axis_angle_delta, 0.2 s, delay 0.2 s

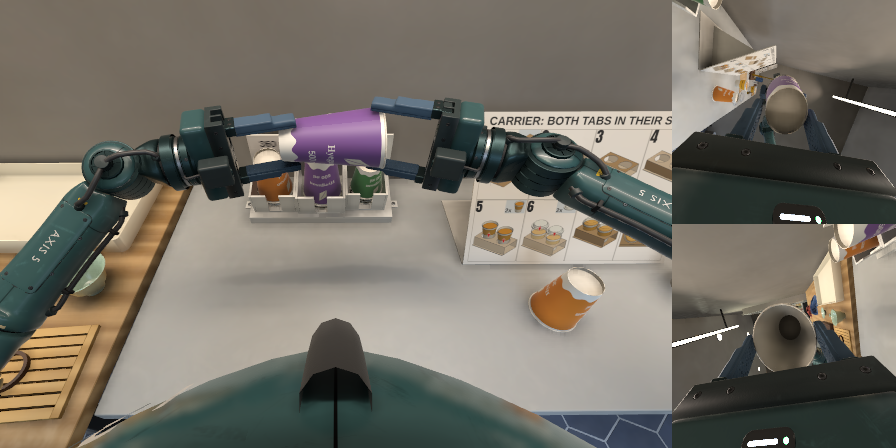R 479 -57 312, 30 96 0, -1 1 -100, 79. L 466 63 308, 26 -97 1, 0 1 100, 57. Base. Head 0 49. Camera 108 0 553, 66 0 -75, 0 -100 0

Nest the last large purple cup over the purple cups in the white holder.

right position: 0.0 0.0 0.0; rotation: 1.00 -0.03 -0.05 0.1; gripper: 11.0
left position: 0.0 -0.1 0.0; rotation: 0.82 0.06 -0.57 0.1; gripper: 5.1
base: 0.0 0.0 0.0
head: -0.1 0.0
